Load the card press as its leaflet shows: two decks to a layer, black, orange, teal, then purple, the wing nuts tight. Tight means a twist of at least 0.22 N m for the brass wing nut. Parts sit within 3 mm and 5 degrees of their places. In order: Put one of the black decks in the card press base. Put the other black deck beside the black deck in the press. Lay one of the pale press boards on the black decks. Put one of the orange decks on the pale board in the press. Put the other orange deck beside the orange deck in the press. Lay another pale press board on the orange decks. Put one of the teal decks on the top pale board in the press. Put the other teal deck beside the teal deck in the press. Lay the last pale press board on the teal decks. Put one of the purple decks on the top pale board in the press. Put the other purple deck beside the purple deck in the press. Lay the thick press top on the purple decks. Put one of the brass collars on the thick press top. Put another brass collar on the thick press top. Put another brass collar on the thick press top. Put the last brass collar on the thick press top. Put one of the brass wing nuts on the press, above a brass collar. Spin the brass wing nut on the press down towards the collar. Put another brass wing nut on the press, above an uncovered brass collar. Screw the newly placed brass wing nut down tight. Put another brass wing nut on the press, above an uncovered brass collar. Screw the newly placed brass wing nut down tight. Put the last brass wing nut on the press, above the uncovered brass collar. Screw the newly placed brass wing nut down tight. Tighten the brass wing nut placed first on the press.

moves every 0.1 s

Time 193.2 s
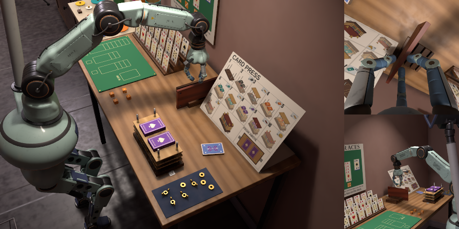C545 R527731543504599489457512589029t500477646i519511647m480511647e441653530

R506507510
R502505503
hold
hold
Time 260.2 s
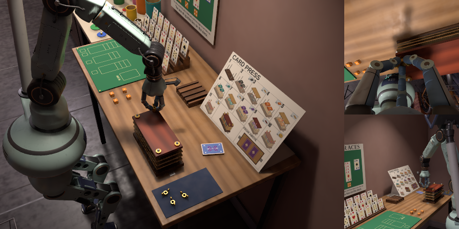C545 R480734499498600501466500406010t500489646i513505646m488508647e411619506

hold
hold
R499500499t500504498i492499497m506495497
R498499498t500501500i500499500m501500500
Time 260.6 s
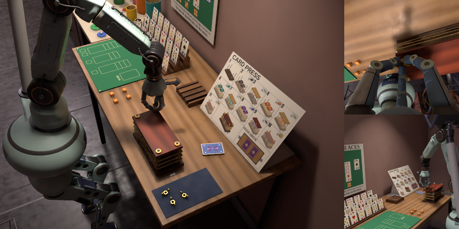C545 R480734499498600501466500406011t500488647i513505646m488508647e411619506

R498498497500500499500t500498500i502501500m498501500
R498497496t500497500i503503500m496502500
R498497496t500489499i508508500m491505500
R498497496t500486498i511511500m491505500
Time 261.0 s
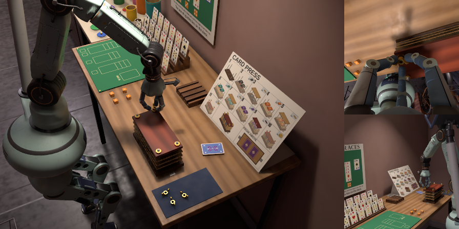C545 R479733498499600501466500406026t500480647i520507647m482512647e410619506

R498496496499499499500i510511499m493503499
R500497496t500496500i505507500m497501500
R506498492t500501500i498501500
R512500488i496498500
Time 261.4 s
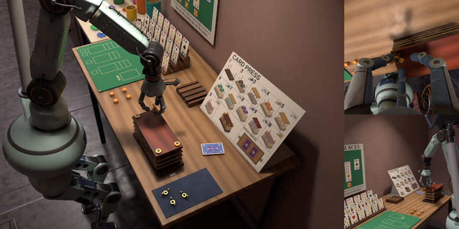C545 R481732495500600500466500406039t500473646i525515646m478514647e410619506

R507500483
R496500481i498498500
R485500486
R480500495
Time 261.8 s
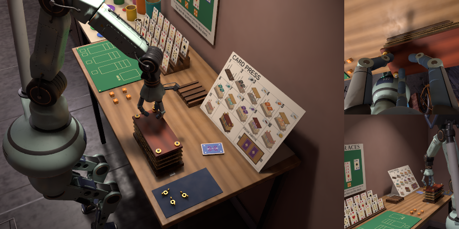C545 R478732489500600500466500406037t500472646i522513646m478514647e410619504

R479501506t500502500
R483501514t500503500
R491501520
R503500522
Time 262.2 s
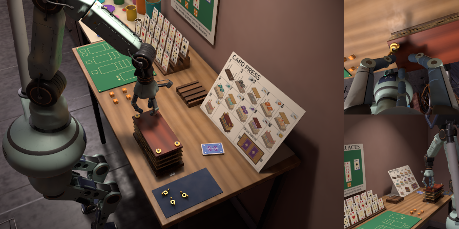C545 R473732495500600500466500406033t500478645i522513646m478514647e405617506

R515501516
R521501506t500496502
R520501494t500495502
R515500485t500495502
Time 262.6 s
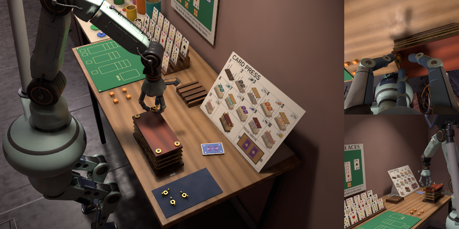C545 R481732496500600500467500406036t500473647i522513646m478514647e410619506

R505500480
R495500480
R485500486t500502499
R480501494t500505498
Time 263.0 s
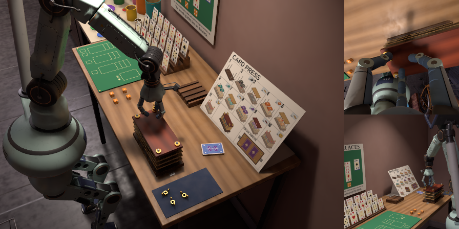C545 R479732489501600500466500406040t500468649i522513646m478514647e410619504

R479501506t500506498
R479501517t500505498
R491500522t500503499
R505501521t500499500
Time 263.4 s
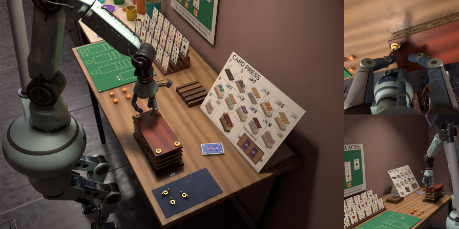C545 R473732495500600500466500406033t500479645i522513646m478514647e405617506

R516501514t500497501
R521501505t500495502
R520501494t500494502
R515501484
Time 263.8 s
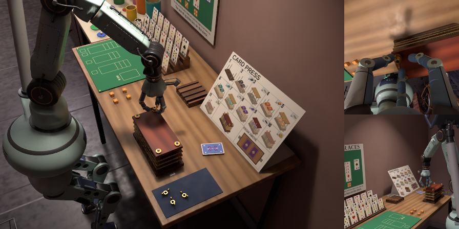C545 R481732495500600500467500406037t500473647i522513646m478514647e410619506

R504500479t500498500
R493500480
R484500487
R479500496t500504499
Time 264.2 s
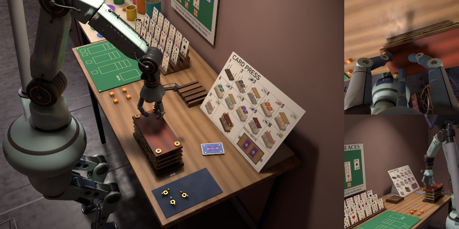C545 R479732488501600500466500406039t500469647i522513646m478514647e410619504

R479500507t500506499
R482500517
R493501522t500503500
R506501521
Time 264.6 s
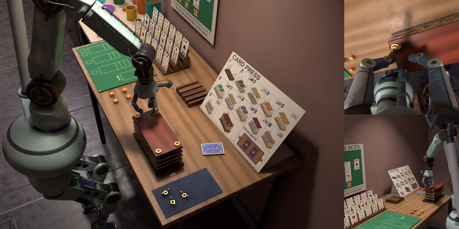C545 R473732495500600500466500406033t500479645i522513646m478514647e405617506

R516501513t500497501
R520501504t500495501
R514498500t500495501
R506494500t500495501
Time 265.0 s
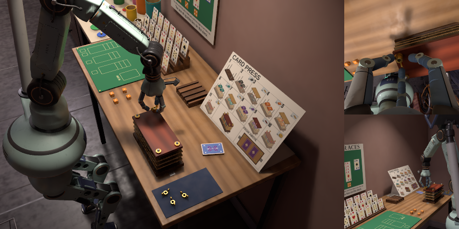C545 R480732497500600500467500406036t500474647i522513646m478514647e410619506

R501487500
R499484500
R499489500t500501500
Rt500502500
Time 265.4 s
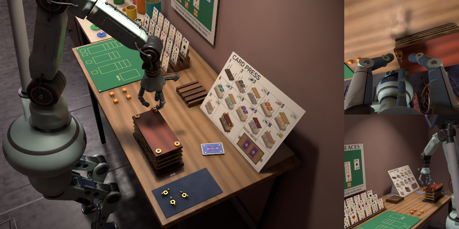C545 R480727497500600500467500406037t500473647i522513646m478514647e407618506

hold
hold
R501499493500499500500t500504500i497498501m503497500
R503498485500497500500t500508497i491495497m510494496
R505498472500492500500t500503500i497498500m503498500
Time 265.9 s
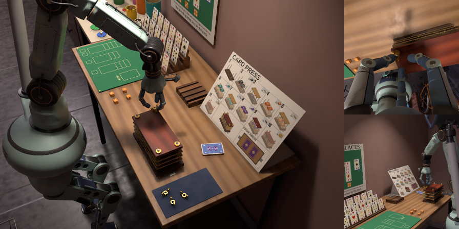C545 R480726494500600500468500405028t500478646i519511646m481511646e407618506

R507498460500488500500t500509497i489494495m511494495
R508499450500486500500t500498501i502501501m498501501
R508501446500485500500m496502501
R507504445499484500500
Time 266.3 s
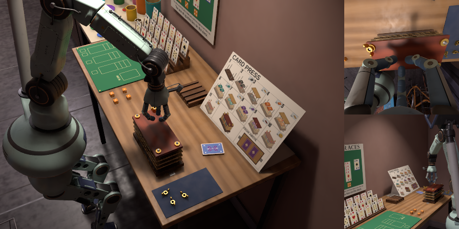C545 R484726474500600501488501401023t500480646i516509645m484509645e413620500

R506506445499483499500
R506506445499483499500
R506507444499484500500
R506508444499484500500
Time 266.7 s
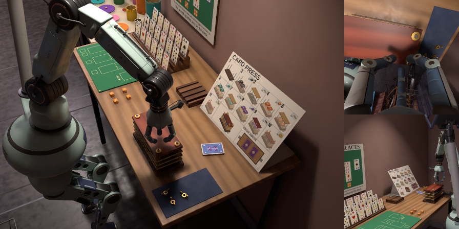C545 R486729450500600500513500401028t500478646i518510646m481511646e422625490

R507509445499483500500
R507512447499483500500
R506516451500484499500
R505525462500484499500
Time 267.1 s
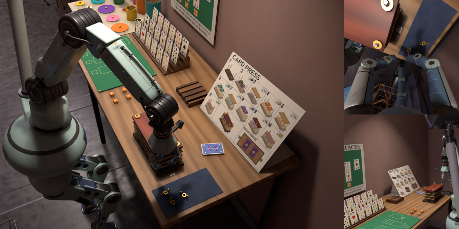C545 R489734427500600501537501407028t500478646i518510646m481511646e430632477

R504535473499484499500
R503542487499485500500
R501543496499488500500
R500533500499492499500
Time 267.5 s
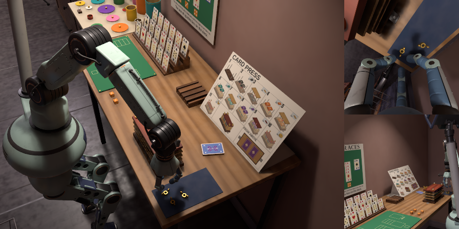C545 R491751420499600501556501417028t500478646i518510646m481511646e437641469

R500521501499495499500
R500510501
hold
hold
hold
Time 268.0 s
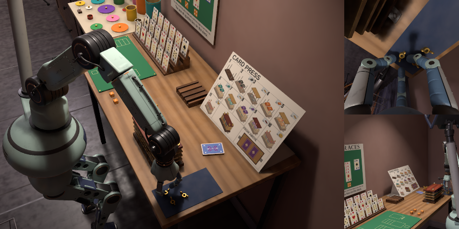C545 R491756420500600500560500420028t500478646i518511646m481511646e439643468

hold
R500503500
R500507500
R500512500
R500515500
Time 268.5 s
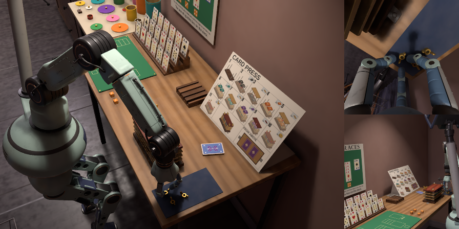C545 R491759420500600500560500420028t500478646i518511646m481511646e440644467

R500516500500499500500
R500514500
R500510500500500500500
R500505500
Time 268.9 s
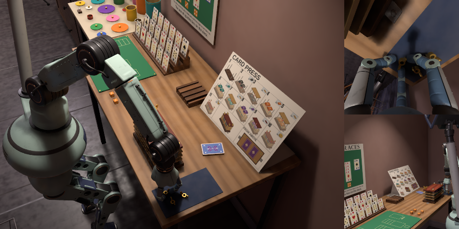C545 R491765420500600500561500421028t500478646i518511646m481511646e442647466

R500502500
hold
hold
Rt500504501i497498501m503498501
Rt500504500
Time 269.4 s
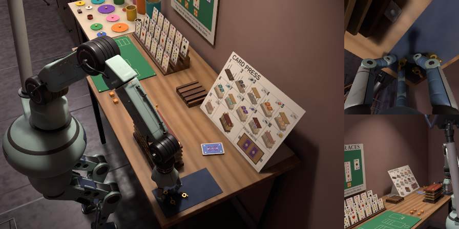C545 R491766420500600500561500420027t500479647i518510646m481511646e442647466

Rt500505500i496498500m504498500
Rt500505500i495497500m505497500
Rt500505500i495497500m505497500
Rt500505500i495497500m505497500
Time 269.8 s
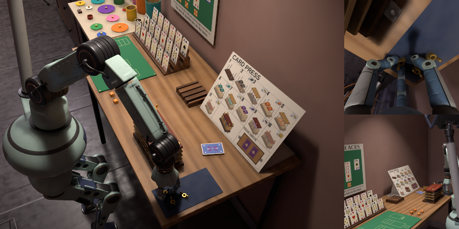C545 R491765420500600500561500420016t500484647i514508647m486508647e442647466

Rt500500499i499500499m505497499
Ri500500499m506496499
Rt500500499m506496499
Rt500503499i498498499m502498499
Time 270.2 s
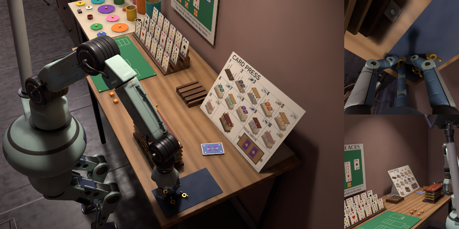C545 R491765420500600500561500420013t500483647i513508647m490506647e442647466

Rt500506498i492495496m504498497
Rt500509496i488493494m508496495
Rt500509496i488492493m510494494
R500498500t500509496
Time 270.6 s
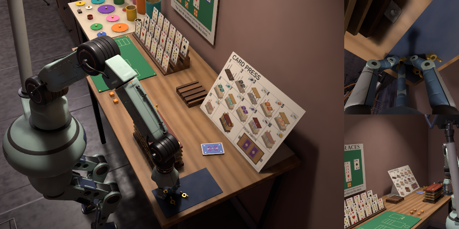C545 R491766420500600500561500420011t500485646i512508646m490506646e442647466

R500496500m509495495
R500492500
R500489500m509496495
R500488501500499500500
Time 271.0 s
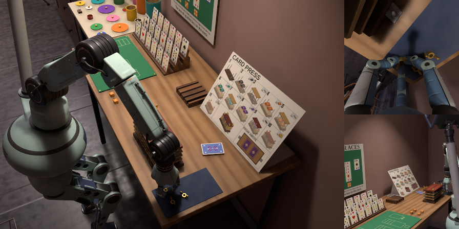C545 R491762420500600500561500420010t500485646i512507646m490505646e441646467

R499486505500497500500
R497477513500492500500
R495467521500487500500
R494460525500482500500i490491494
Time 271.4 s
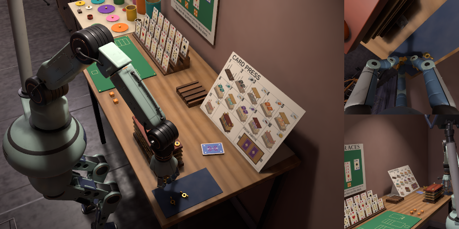C545 R489753425501600500569499428010t500485646i512507646m491506646e436639472

R494456528500477500500
R494454529501477501500
R494455529501479501500
R494464528501484500500
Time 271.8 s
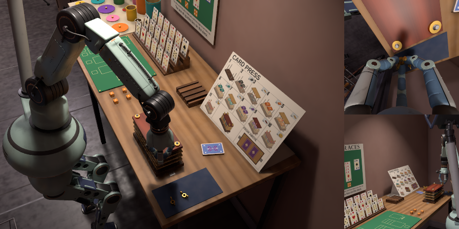C545 R487733437501600500589499454010t500485646i512507646m491506646e426628483

R494474527500489501500
R495486519500495501500
R497495510
R499499504
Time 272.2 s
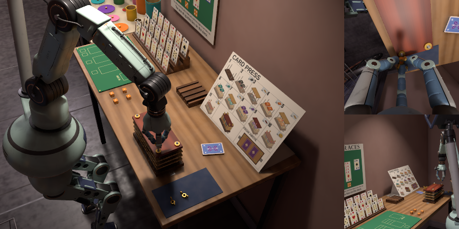C545 R484726446500600499593499463010t500485646i512507646m491506646e420624490

hold
hold
hold
hold
R501503499501500500500t501509496m508497496
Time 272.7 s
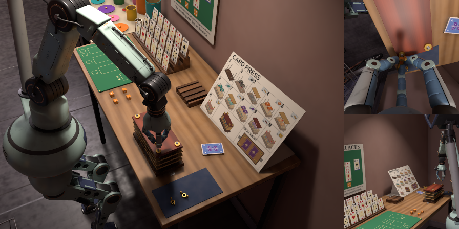C545 R484726446500600500593500463010t500485646i512507646m491506646e420624490

R501506498
R501510497502500500500
R501513497503500501500
R502512497
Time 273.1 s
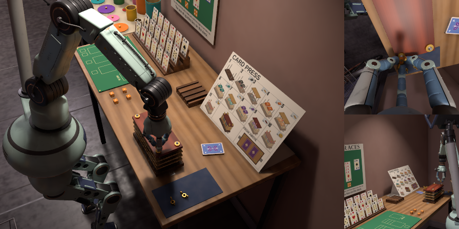C545 R485730445499600503593502463010t500485646i512507646m491506646e423626487

R501510498501500500500
R500508500
R500506500
R500504500
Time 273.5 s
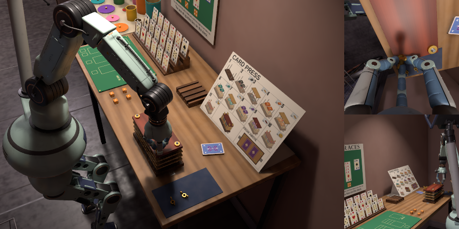C545 R485734445499600504593502463010t500485646i512507646m491506646e425627486

R500502500500502500500t501509496i489491493m506496496
R500501499500510500500
R500501499500521500500
R499501499500532500500
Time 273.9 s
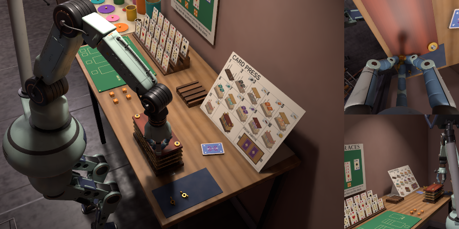C545 R485734445500600504586502449010t500485647i513506646m492506645e425627486

R498501500500541500500t501509496m505497498
R498501500500544500500
R498501500500543500500
R499501500500536500500
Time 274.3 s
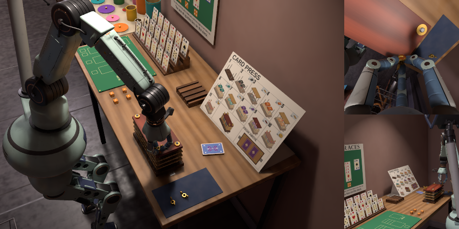C545 R484734445503600503539502408010t500485647i513506646m492506646e423626487

R499501500500527501500
R499501500500515501500
R500501500500505500500
hold
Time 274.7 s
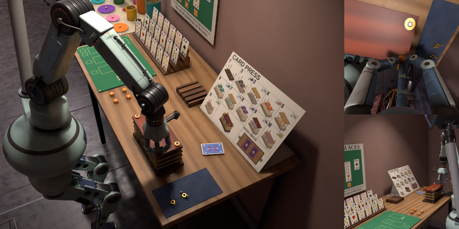C545 R484734445503600503514502401010t500485647i513506646m492506646e423625487

Rt501509496i487493493m505496497
hold
hold
R499495499499500501500t501505498i494496497m502498499
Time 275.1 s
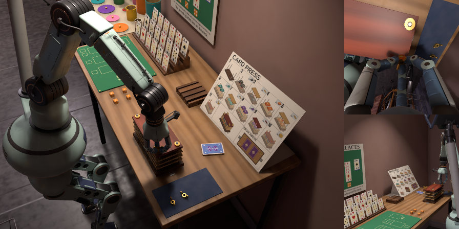C545 R484734445503600503514502401010t500485647i512506646m491506646e423625487

R499489499498500502500t500499500i500499500m501500500
R500486500498499502500t500498500i502501500m498501500
R500486501498496502500t500496500i505502500m496503500
R500492500499477501500t500490500i510506500m488507500
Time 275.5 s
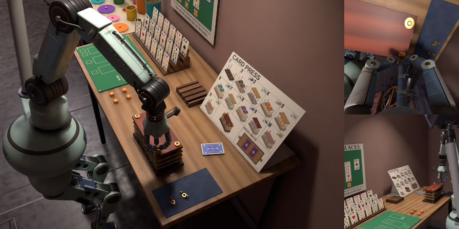C545 R484729445500600500516500401014t500482647i514507646m490507646e421624489

R500498500500457500500m488506501
R500500500500448500500i506504500
R500500500500447500500
R500500500500446500500i501502500m498501500
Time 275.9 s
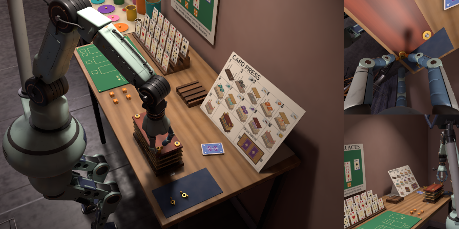C545 R484728445500600500577500436034t500474647i522512646m479512647e421624489

R500500500500446500500
R500500500500446500500
R501500501500448500500m499500500
R507500508500460500500
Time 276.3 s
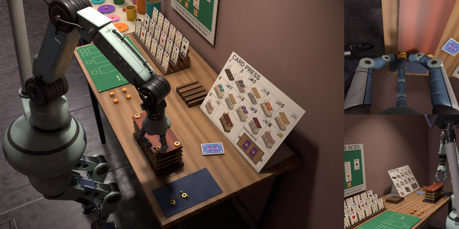C545 R484728445500600500599500511036t500474647i522513646m478513647e421624489

R513500516500472500500
R516500520500472500500
R515501519501468500500
R510506511501478500500
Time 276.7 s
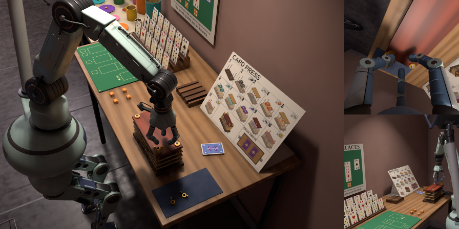C545 R490728452500600500584500554036t500474647i523513646m477513647e423625491

R503511504500492500500
R500509500
hold
hold
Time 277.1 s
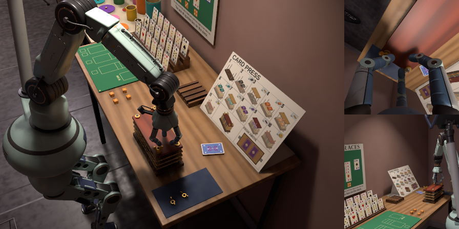C545 R491732453500600500580500560036t500474647i523513646m477513647e425626491

hold
R507500495
R513501489
R507502483
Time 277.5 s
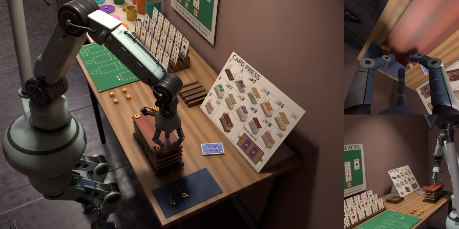C545 R494732451499600500580501560035t500475646i523513646m477513647e427628489

R498501480
R487501484
R480501491t500496501
R479501503t500495502
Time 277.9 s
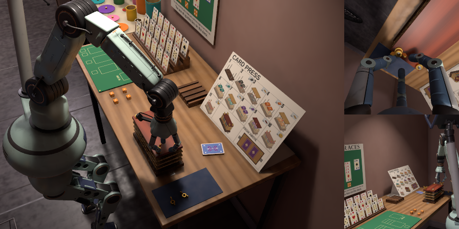C545 R489732445500600500580500560034t500477646i523513646m477513647e426627487

R482501513t500494502
R492500520t500495502
R503500521500500500500
R513501516
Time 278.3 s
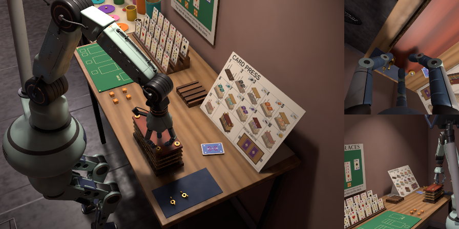C545 R487732453500600500580500560039t500469648i523513646m477513647e422625491

R519500508t500502499
R520500497t500504498
R517501486t500506498
R509500478t500506498
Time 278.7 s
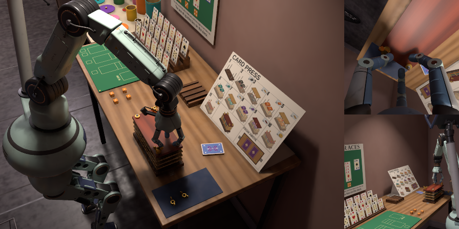C545 R494732451499600500580501559037t500473647i523513646m477513647e427628489

R498501477t500505499
R487501483
R479501492t500498501
R479501503t500495502
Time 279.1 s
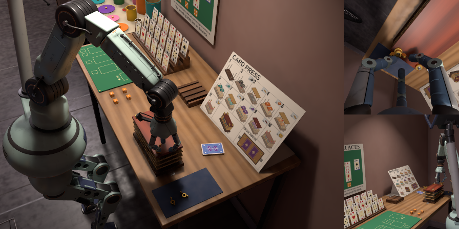C545 R488732446500600500580500560032t500480645i523513646m477513647e426627487

R483500512t500493502
R492500519t500492502
R502500522t500496501
R513501516t500499501
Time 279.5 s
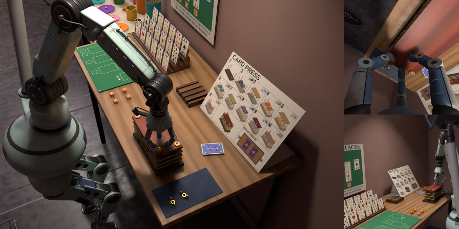C545 R487732453500600500580500560039t500470648i523513646m477513647e422625491

R520501507t500502500
R520501495t500504499
R516501486t500506499
R508500478t500505499
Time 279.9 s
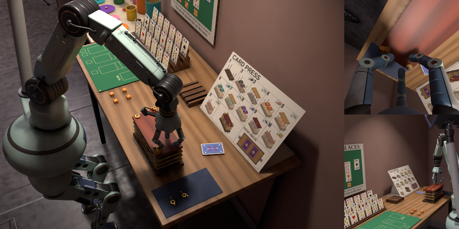C545 R494732451499600500580500560036t500474647i523513646m477513647e427628489

R497500477
R486501484
R479501492
R479501504t500495501
